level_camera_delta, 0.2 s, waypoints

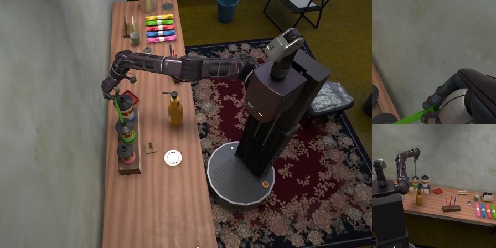R -323 932 710, 0 100 0, -87 0 -49, 5, tips 12 28 105, 20 43 106, 5 49 106, -8 35 53, -18 34 48. Base. Camera 2160, -1 85 52, 100 1 0

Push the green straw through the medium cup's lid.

R500506500500500500495t501505499i500501500m500498499r500500499l501500499 B500500500
